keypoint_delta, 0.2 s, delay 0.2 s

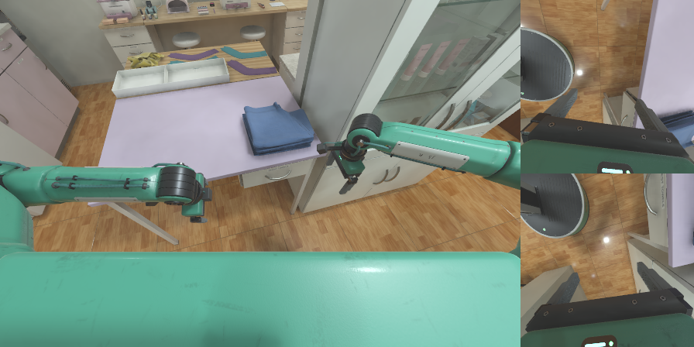R 266 544 350, 0 100 -1, -17 1 99, 110. L -183 548 256, -2 96 26, -6 -26 96, 110. Base. Head 0 56. Camera 1488, 0 83 55, 100 0 0

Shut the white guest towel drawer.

done
